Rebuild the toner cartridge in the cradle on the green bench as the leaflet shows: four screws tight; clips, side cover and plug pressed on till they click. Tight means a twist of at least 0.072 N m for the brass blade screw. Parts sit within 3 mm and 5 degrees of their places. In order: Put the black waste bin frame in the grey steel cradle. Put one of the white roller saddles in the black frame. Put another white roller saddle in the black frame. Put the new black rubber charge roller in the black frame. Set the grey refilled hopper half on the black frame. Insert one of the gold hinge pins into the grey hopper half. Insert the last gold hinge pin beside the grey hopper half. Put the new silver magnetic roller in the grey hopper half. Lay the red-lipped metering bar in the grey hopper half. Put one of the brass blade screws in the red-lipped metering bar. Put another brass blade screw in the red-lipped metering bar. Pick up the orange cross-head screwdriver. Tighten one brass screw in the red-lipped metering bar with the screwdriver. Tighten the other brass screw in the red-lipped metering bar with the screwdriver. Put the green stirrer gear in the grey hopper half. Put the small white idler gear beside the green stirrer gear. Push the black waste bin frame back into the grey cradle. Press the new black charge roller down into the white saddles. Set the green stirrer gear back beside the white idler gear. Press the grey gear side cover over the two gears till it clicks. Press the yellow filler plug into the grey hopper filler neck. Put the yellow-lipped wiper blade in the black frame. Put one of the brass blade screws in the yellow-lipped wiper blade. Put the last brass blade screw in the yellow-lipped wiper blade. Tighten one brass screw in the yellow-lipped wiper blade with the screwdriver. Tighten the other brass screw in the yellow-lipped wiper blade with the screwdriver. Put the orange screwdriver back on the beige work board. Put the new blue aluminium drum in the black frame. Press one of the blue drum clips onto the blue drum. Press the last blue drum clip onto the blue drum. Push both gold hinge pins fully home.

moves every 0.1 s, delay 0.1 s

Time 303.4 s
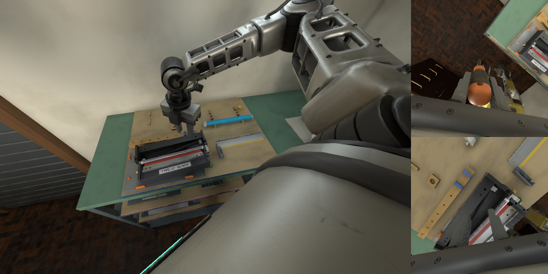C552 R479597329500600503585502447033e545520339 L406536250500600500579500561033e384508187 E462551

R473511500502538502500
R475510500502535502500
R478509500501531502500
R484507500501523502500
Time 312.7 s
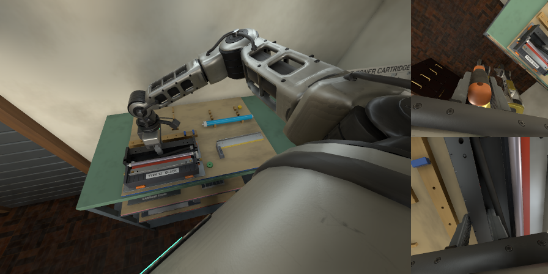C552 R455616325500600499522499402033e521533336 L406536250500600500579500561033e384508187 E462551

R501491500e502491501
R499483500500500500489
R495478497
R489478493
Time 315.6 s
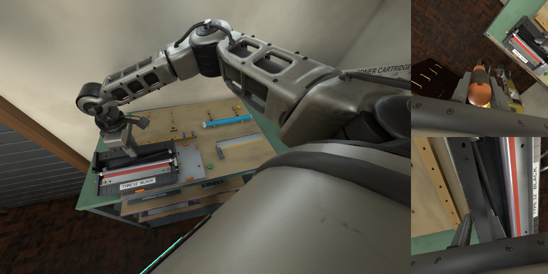C552 R437604316500600501522501402029e505528329 L406536250500600500579500561033e384507187 E462551

R506499501
R506498502
R506498501
R506498501
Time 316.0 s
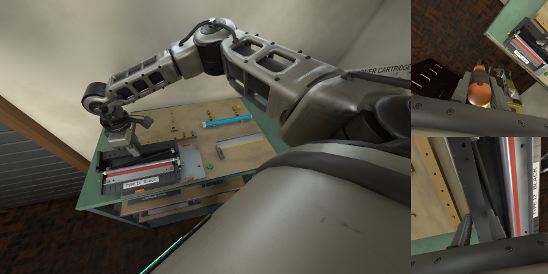C552 R440605316500600501522501402029e507528331 L406536250500600500579500561033e384507187 E462551

R506498501
R506498501
R506498501
R506498501
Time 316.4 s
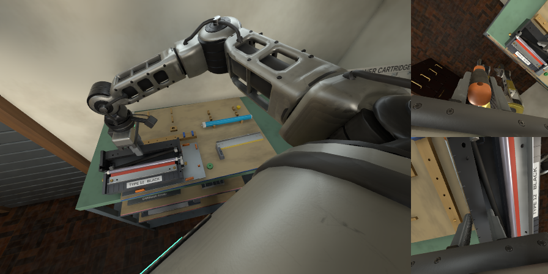C552 R442604317500600501522501402029e510528332 L406536250500600500579500561033e384507187 E462551

R505498501
R505499501
R506499501
R506498501
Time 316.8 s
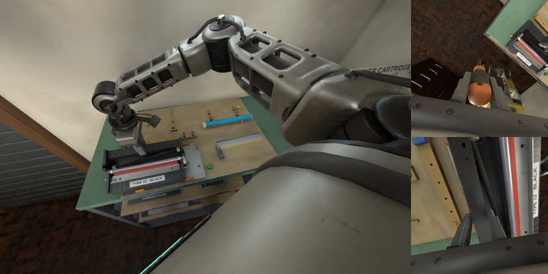C552 R445605317500600501522501402029e512527333 L406536250500600500579500561033e384507187 E462551

R506498501
R506498501
hold
R502498500
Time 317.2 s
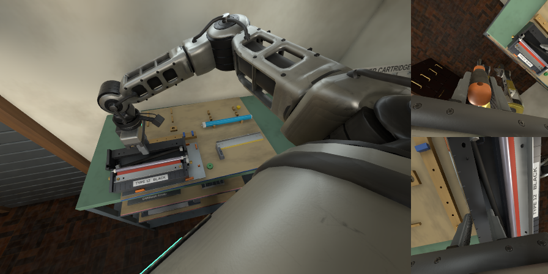C552 R447605318500600501522501402029e514527334 L406536250500600500579500561033e384507187 E462551

hold
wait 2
R502498500
R504498500
R505498501
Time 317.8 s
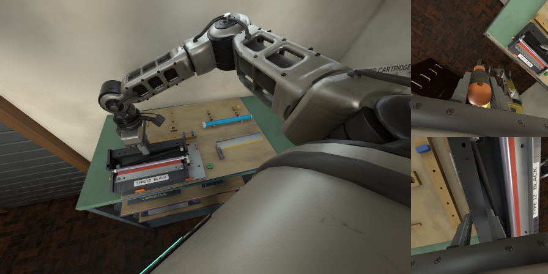C552 R447604318500600501522501402029e514527334 L406536250500600500579500561033e385507187 E462551

R506499501
R506499501
R506498501
R506498501
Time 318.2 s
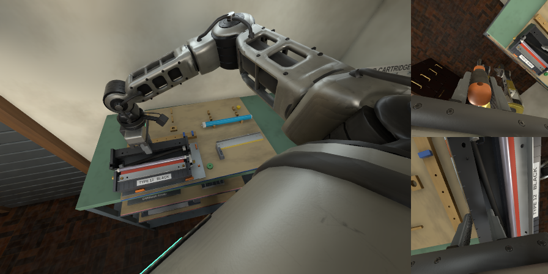C552 R450605319500600501522501402029e517527335 L406536250500600500579500561033e384507187 E462551

R506498501
R506499501
R505499501
R506499501499499500500
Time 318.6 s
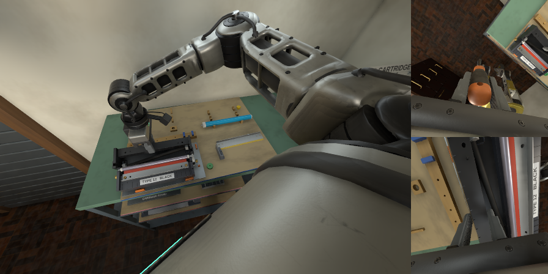C552 R452605319500600501522501402029e519526336 L406536250500600500579500561033e384507187 E462551

R506498501e506497502
R506498501e506497502
R505498501e506499502
R505499500e504498501
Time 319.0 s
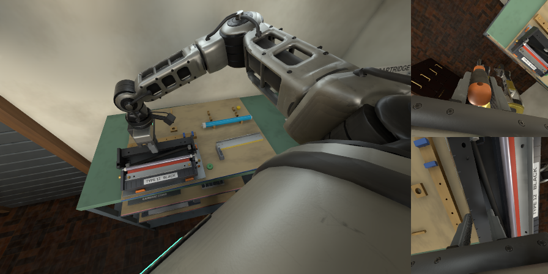C552 R455606320500600501523501403029e521527336 L406537250500600500579500561033e384508186 E462551

hold
hold
hold
R500498500
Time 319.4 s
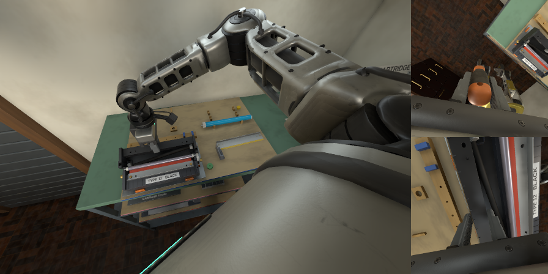C552 R456605320500600501523500403029e521526336 L406536250500600500579500561033e384508186 E462551

hold
R500499500
R500501501497500500500
R500502502495500500500
R499503502494500499500
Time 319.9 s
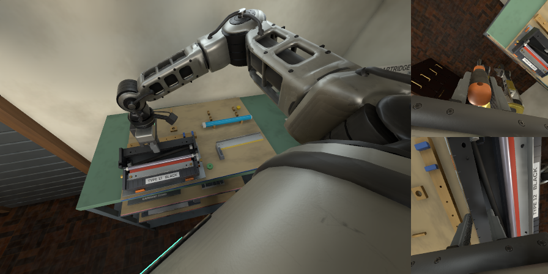C552 R456606321500600498523498403029e522527337 L406536250500600500579500561033e384508187 E462551

R499503501495500499500
R499503501495500499500
R500503501495500499500
R500503501494500499500
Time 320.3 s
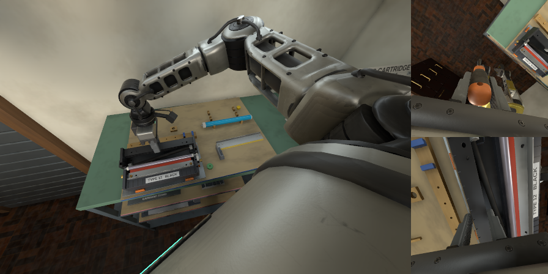C552 R455608321502600491523491403029e521529336 L406536250500600500579500561033e384508186 E462551

R499503501494500499500
R499503501495500499500
R500503501495500499500
R500503501495500499500
